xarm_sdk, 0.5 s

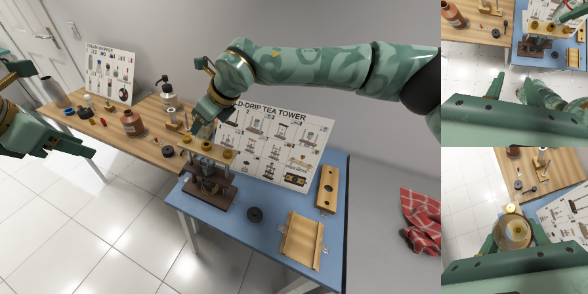R 533 17 341, 31 39 -86, 79 -61 1, 57. L 412 263 388, 38 -32 -87, -62 -78 1, 42. Base. Head -4 45. Camera 126 -5 662, 70 -5 -71, -7 -100 0
right.set_servo_cartesian([533.3, 17.0, 341.1, 179.4, -30.1, 52.4])
right.set_gripper_position(440)
left.set_servo_cartesian([412.0, 262.6, 388.4, 179.1, -29.8, -37.9])
left.set_gripper_position(326)
base.move(0.0, 0.0, 0.0)
head.move(-3.9, 45.5)

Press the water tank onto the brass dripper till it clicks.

right.set_servo_cartesian([533.4, 14.1, 320.2, 179.4, -30.1, 52.4])
right.set_gripper_position(365)
left.set_servo_cartesian([411.9, 262.5, 388.4, 179.1, -29.8, -38.0])
head.move(-3.7, 45.5)
